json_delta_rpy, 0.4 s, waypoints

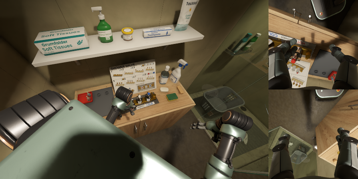R 461 -258 1013, 0 0 -100, 0 100 0, 126, tips 0 -75 146, 12 74 147, -12 74 147. L 323 229 999, 0 0 -100, -90 43 0, 89, tips 0 54 145, 12 -53 147, -12 -53 147. Base. Head 32 54. Camera 115 38 1661, 50 31 -81, 53 -85 0

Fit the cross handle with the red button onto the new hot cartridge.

{"done": true}
